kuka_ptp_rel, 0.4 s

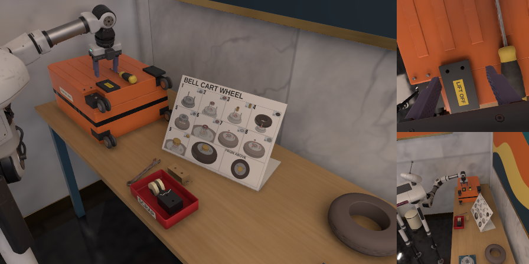R joints -45 108 82 77 89 103 -92, 842 98 266, 12 22 -97, 87 -49 0, 68. Torso joints 565. Base. Camera -142 -635 745, 79 28 -55, 33 -94 0

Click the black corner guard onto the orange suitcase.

PTP_REL {A1 -1.28, A2 -0.88, A3 0.08, A4 -5.09, A5 -9.46, A6 0.56, A7 4.10}
